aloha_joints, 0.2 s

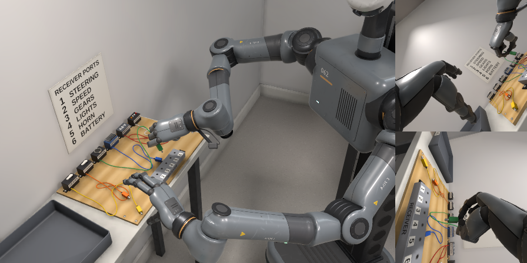R joints 59 57 -73 114 5 -89 55, 637 -196 106, 36 -63 -69, 93 21 29, 0, tips 18 39 108, 24 52 110, 6 45 64, -14 43 57. L joints 43 24 -6 72 108 -53 -83, 741 67 150, 54 -68 -50, -3 58 -82, 96, tips 17 13 122, 29 -106 123, 6 -107 125, -18 -107 121. Torso joints 572. Camera 842 789 929, -26 -74 -62, -93 37 -5
[0.748, 0.420, -0.100, 1.259, 1.886, -0.929, -1.448, 1.00, 0.017, 0.013, 0.122, 0.029, -0.106, 0.123, 0.006, -0.107, 0.125, -0.018, -0.107, 0.121, 1.026, 0.997, -1.268, 1.989, 0.094, -1.552, 0.962, 0.00, 0.018, 0.039, 0.108, 0.024, 0.052, 0.110, 0.006, 0.045, 0.064, -0.014, 0.043, 0.057, 0.572]

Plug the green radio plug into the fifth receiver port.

[0.748, 0.421, -0.100, 1.259, 1.886, -0.929, -1.448, 1.00, 0.017, 0.013, 0.122, 0.029, -0.106, 0.123, 0.006, -0.107, 0.125, -0.018, -0.107, 0.121, 1.023, 0.977, -1.352, 2.010, -0.063, -1.666, 0.971, 0.00, 0.019, 0.046, 0.104, 0.024, 0.045, 0.106, 0.006, 0.045, 0.064, -0.013, 0.043, 0.056, 0.572]
